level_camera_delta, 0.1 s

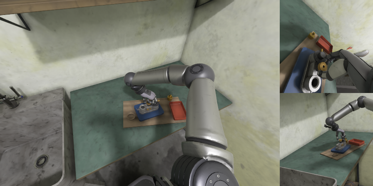R 55 542 414, 0 100 0, 99 0 -16, 28, tips 12 19 105, 20 60 105, 5 60 105, -8 34 55. Base. Head -30 48. Camera 646, 0 74 67, 100 0 0

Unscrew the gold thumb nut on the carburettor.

R500500500500497500494t500499500i500494500m500495500r500500500 B500500500 E501500
